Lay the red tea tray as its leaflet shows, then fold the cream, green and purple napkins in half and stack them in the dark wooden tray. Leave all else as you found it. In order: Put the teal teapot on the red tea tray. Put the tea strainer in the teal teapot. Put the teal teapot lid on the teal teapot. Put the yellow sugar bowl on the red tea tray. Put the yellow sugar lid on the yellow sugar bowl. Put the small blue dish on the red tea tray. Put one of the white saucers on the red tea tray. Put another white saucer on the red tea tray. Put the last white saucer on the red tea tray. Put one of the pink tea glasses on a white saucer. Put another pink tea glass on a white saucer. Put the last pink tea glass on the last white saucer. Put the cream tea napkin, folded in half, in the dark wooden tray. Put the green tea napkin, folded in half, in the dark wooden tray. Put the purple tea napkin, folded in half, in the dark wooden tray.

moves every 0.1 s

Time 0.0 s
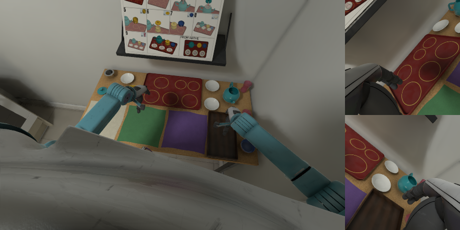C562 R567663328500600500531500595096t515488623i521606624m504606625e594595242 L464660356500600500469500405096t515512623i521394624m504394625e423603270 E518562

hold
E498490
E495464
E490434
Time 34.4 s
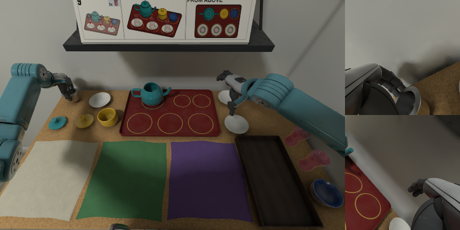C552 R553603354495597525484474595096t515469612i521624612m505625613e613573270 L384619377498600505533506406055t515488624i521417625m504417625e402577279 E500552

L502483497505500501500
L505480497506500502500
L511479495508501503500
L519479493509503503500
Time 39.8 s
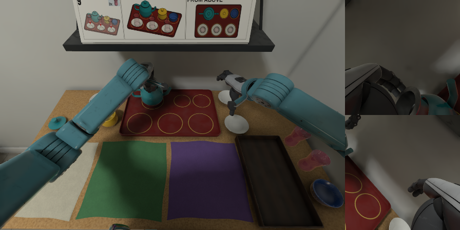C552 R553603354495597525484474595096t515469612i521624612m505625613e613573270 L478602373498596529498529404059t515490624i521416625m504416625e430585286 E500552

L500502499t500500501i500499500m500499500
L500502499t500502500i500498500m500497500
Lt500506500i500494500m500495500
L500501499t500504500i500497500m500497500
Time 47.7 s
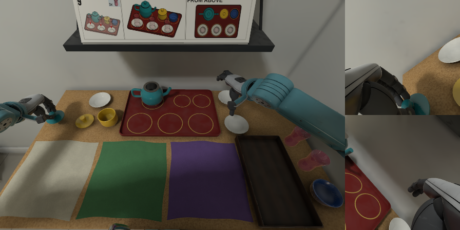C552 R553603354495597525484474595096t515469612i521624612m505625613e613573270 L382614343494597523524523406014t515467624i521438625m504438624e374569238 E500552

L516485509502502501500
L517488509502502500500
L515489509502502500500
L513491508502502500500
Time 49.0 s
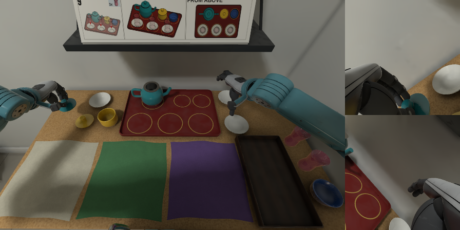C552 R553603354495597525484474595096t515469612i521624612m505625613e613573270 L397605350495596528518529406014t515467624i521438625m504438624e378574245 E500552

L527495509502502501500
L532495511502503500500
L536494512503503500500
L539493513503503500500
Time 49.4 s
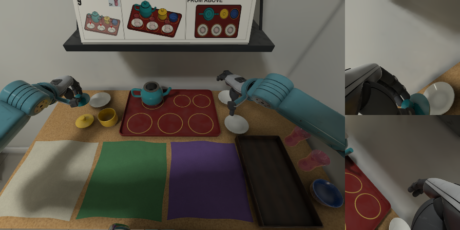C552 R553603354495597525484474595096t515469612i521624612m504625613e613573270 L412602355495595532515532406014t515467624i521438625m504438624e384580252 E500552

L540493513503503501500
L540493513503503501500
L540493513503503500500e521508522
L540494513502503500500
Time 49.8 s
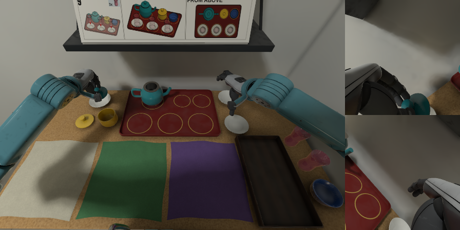C552 R553603354495597525484474595096t515469612i521624612m505625613e613573270 L429599361496593536510536407014t515467624i521438625m504438624e394585262 E500552

L539495512502503500500
L540496511502503500500
L541497510501503500500
L541497510500504500500
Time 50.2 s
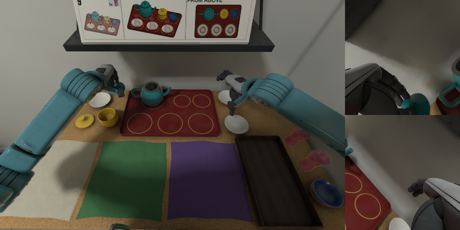C552 R553603354495597525484474595096t515469612i521624612m505625613e613573270 L447598366497593537506537407014t515467624i521438625m504438624e405588271 E500552

L541498509500504500500
L538498509500503500500
L536499508500503500500
L533499507e521497514
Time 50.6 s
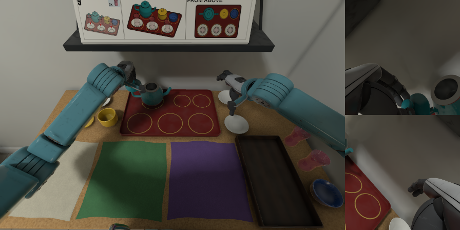C552 R553603354495597525484474595096t515469612i521624612m505625613e613573270 L463597370499593537501537407014t515467624i521438625m504438624e417589278 E500552

L529500505500502500500
L526501504499502499500
L524501503
L520501502498501500500
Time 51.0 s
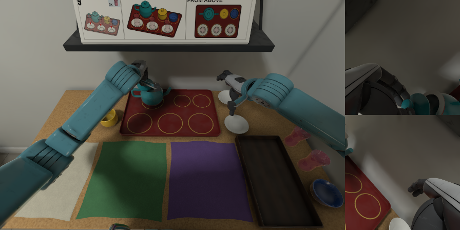C552 R553603354495597525484474595096t515469612i521624612m504625613e613573270 L474598371500593536500536407014t515467624i521438625m504438624e425588282 E500552

L516501501
L512501501
L509501500
L505501500499500500500
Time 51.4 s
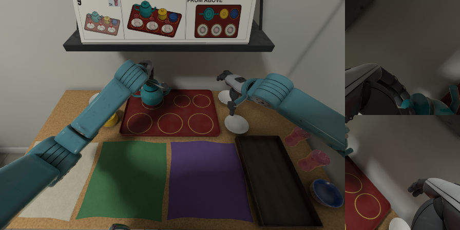C552 R553603354495597525484474595096t515469612i521624612m505625613e613573270 L479598371500594535499535406014t515467624i521438625m504438624e429587284 E500552

hold
hold
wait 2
L500501501498500500500
L500502502497500500500
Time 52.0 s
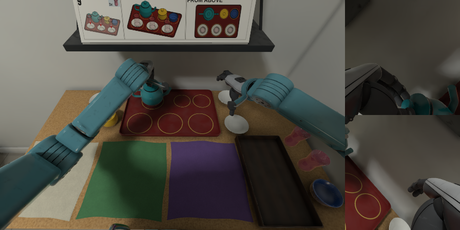C552 R553603354495597525484474595096t515469612i521624612m505625613e613573270 L479599372500595532499532405014t515467624i521438625m504438624e430587284 E500552

L500502502497500500500
L500502502498500500500
L500502502498500499500
L500503501498500499500
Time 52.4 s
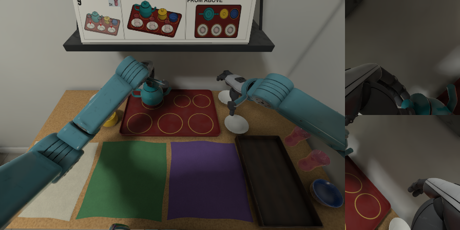C552 R553603354495597525484474595096t515469612i521624612m505625613e613573270 L479600372501596529499529404014t515467624i521438625m504438624e431586285 E500552

L500503500
L500503500
L500503500
L500502500
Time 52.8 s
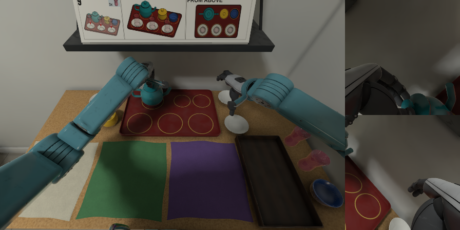C552 R553603354495597525484474595096t515469612i521624612m505625613e613573270 L479601372501596528499528404014t515467624i521438625m504438624e431586285 E500552

hold
hold
L500501500499500500500t501494498i500505499m500501500
Lt500498500i500502500
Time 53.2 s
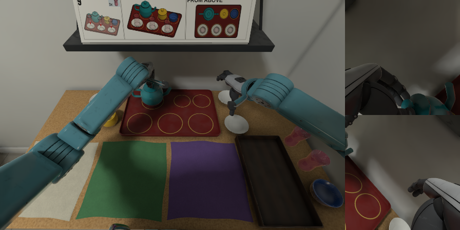C552 R553603354495597525484474595096t515469612i521624612m505625613e613573270 L479601372501596527499527404015t515467624i521437625m504438625e431586285 E500552

Lt500501500i500499500m500499500
Lt500502500
Lt500502500i500498500m500498500
Lt500503500i500498500m500497500
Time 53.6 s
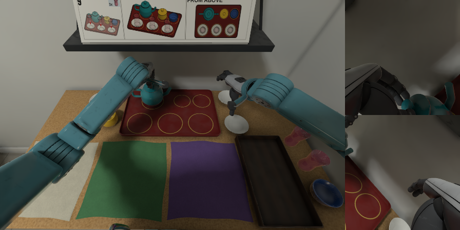C552 R553603354495597525484474595096t515469612i521624612m505625613e613573270 L479601372501596527499527404018t515469624i521436625m504436625e431586285 E500552

Lt500506500i500494500m500494500
Lt500509500i500492500m500492500
Li500494500
hold
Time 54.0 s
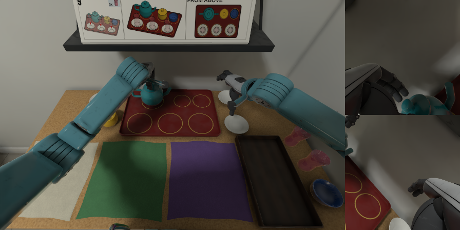C552 R553603354495597525484474595096t515469612i521624612m505625613e613573270 L479601372501596527499527404035t515478624i521428625m504428625e431586285 E500552

hold
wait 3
L500498499502500501500t501501500i500499500m500499500
L500495498505500501500t501502500
L499493496507500500500t500502500i500499500m500499500
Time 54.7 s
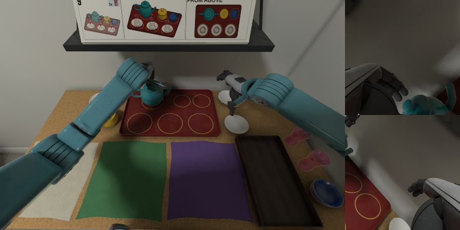C552 R553603354495597525484474595096t515469612i521624612m504625613e613573270 L479600372500596530499530404037t515479624i521427625m504427625e431587285 E500552

L497491493508500500500t500503500i500497500m500497500
L493492484507501500500t500504500i500496500m500496500
L487494475504501500500t500503500i500497500m500497500
L481496469t500506500i500495500m500495500e474508482
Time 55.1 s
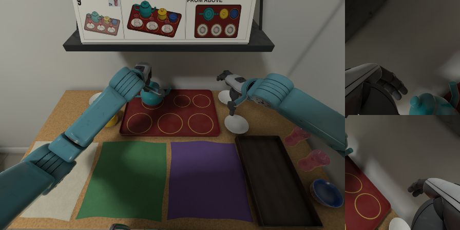C552 R553603354495597525484474595096t515469612i521624612m505625613e613573270 L476597366501592540498540408045t515483624i521423625m504423625e425590279 E500552

L477498467t500503500i500498500m500498500e471506481
L471501471497502501500t500507500i500493500m500493500
L465504477493503501500t500502500i500498500m500498500
L462505481492503500500t500507500i500493500m500493500
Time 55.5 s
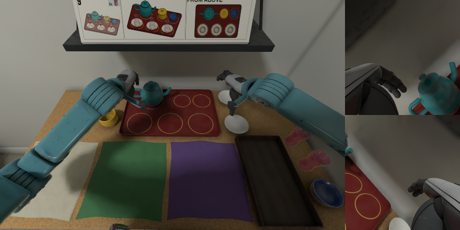C552 R553603354495597525484474595096t515469612i521624612m504625613e613573270 L464597353501593536496536407056t515489624i521418626m504418625e411591271 E500552

L462506482492504500500t500502500i500498500m500498500
L464506483492504501500t500507500i500493500m500493500
L466507485491503501500t500502500i500498500m500498500
L470512491491503501500t500507500i500494500m500494500
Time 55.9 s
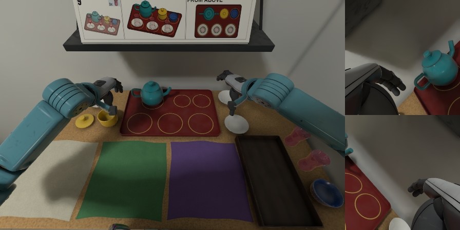C552 R553603354495597525484474595096t515469612i521624612m504625613e613573270 L448599346502597525491525404067t515494624i521412626m504412625e397587263 E500552

L474515496491503501500t500502500i500498500m500498500
L478516499491502501500t500507500i500493500m500493500
L481515500492502501500t500511500i500489500m500489500
L484513500493502501500t500511500i500489500m500489500
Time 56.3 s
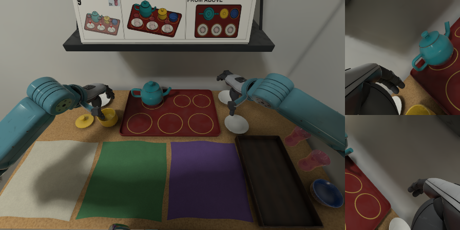C552 R553603354495597525484474595096t515469612i521624612m505625613e613573270 L438606344501599512486512402082t515502624i522404626m504405625e391583260 E500552

L486510499495502501500
L492505500497501500500
L498502500
hold
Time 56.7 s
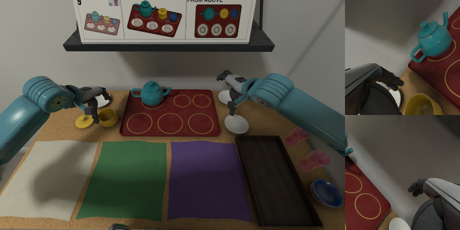C552 R553603354495597525484474595096t515469612i521624612m504625613e613573270 L435609344501600507485507401095t515508624i521399626m504398625e389582259 E500552

hold
L500504500
L500509500t500499500i500499499m500501500
L500512500t500497501e499501497
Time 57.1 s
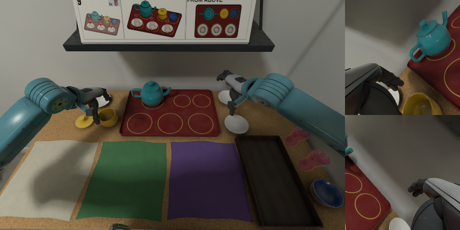C552 R553603354495597525484474595096t515469612i521624612m505625613e613573270 L435611344501600507485507401094t515508624i521400626m504398625e389583259 E500552

L500513500t500493501i500501500m500503500
L500513500t500499500i500499499m500501500
L501513500t500498500i500496499m500501500
L501511500t500503499i500494498
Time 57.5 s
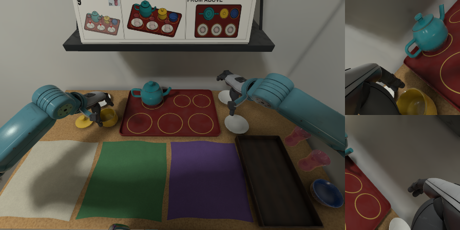C552 R553603354495597525484474595096t515469612i521624612m505625613e613573270 L435616344501600507485507401087t515504625i521404627m504400625e390584257 E500552

L500510500t500501499i500497498m500501500
L500509500t500501500
L500507500500499500500
L500504501
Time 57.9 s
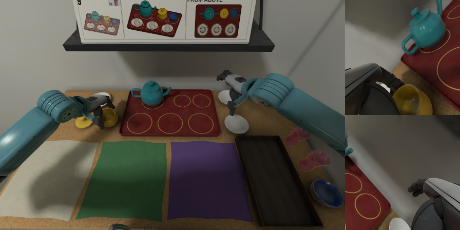C552 R553603354495597525484474595096t515469612i521624612m505625613e613573270 L435620344501600507485507401088t515506625i521405627m504401625e390585256 E500552

Li500496498
Li500492498
Lt500495501i500495499m500502500
Lt500497499i500497498m500503500
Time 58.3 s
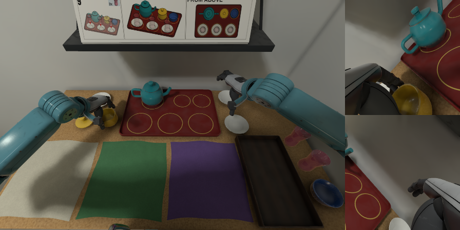C552 R553603354495597525484474595096t515469612i521624612m505625613e613573270 L435621344501600507486507401089t515504625i521400626m504401625e391585257 E500552

Lt500493499i500506499m500508500
Lt500491499i500510499m500512500
Lt500489500i500511500m500512500
Lt500494500i500512500m500505500
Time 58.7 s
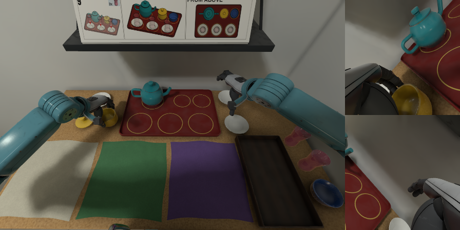C552 R553603354495597525484474595096t515469612i521624612m505625613e613573270 L435620344501600507486507401068t515495624i521410625m504413625e391585257 E500552

Lt500501500i500505500m501500500
Lt500498500i501500500m500501500
Lt500490500i500503500m500503500
Lt501483500i500507500m500505500
Lt501482499i499509500m500506499
Lt501483499i499511500m500507499
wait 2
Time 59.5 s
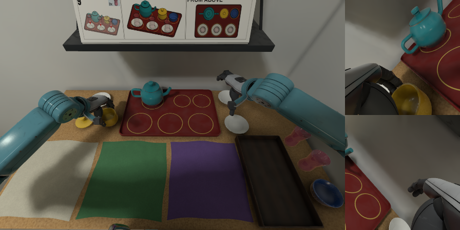C552 R553603354495597525484474595096t515469612i521624612m504625613e613573270 L435620344501600507486507401064t515493624i521413626m504414625e391585257 E500552

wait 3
L500495499
L501489498
L503484498500501500500
L507482497
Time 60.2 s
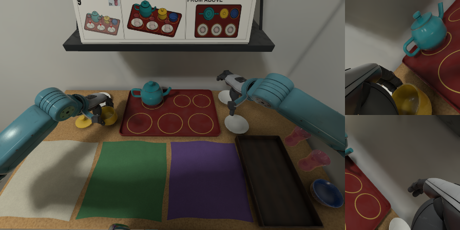C552 R553603354495597525484474595096t515469612i521624612m505625613e613573270 L435617343501600507485507401064t516493624i521413626m504414625e390584257 E500552

L517486496500502500500
L528492495500504500500
L536497494500505500500
L539498493500505500500
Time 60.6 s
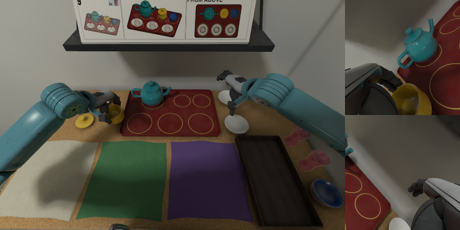C552 R553603354495597525484474595096t515469612i521624612m505625613e613573270 L446613341501600507480507402064t516493624i521413626m504414625e394586261 E500552

L541499493500505500500
L542500494500506500500
L543500496500507500500t499483499
L543500499500507500500
